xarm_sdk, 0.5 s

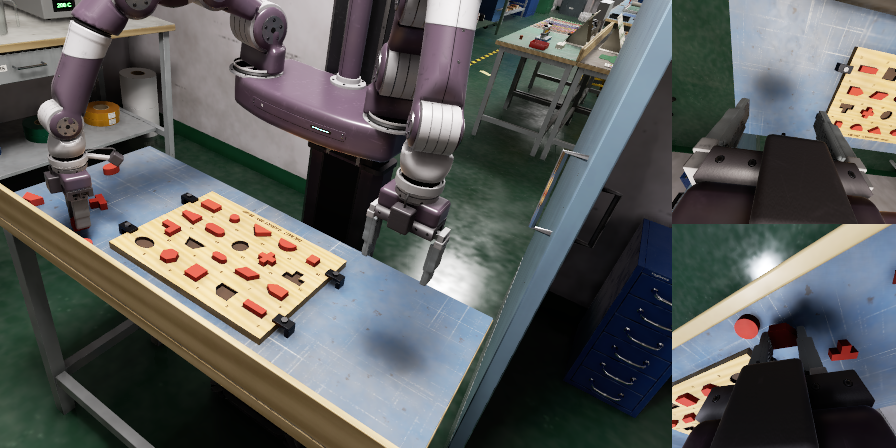R 494 -294 47, 0 0 -100, -29 -96 0, 36. L 372 380 235, 1 0 -100, 0 -100 0, 94. Base. Camera 953 564 682, -74 -38 -55, -54 83 15
right.set_servo_cartesian([494.2, -293.6, 47.0, -180.0, 0.1, -16.6])
right.set_gripper_position(324)
left.set_servo_cartesian([372.0, 380.1, 235.4, -179.9, -0.4, 0.0])
left.set_gripper_position(850)
base.move(0.0, 0.0, 0.0)

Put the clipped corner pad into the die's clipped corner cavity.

right.set_servo_cartesian([478.1, -192.0, 65.0, -179.9, 0.5, -11.6])
right.set_gripper_position(239)
left.set_servo_cartesian([371.9, 380.5, 235.3, -179.9, -0.4, 0.0])
base.move(-0.2, 0.0, 0.0)
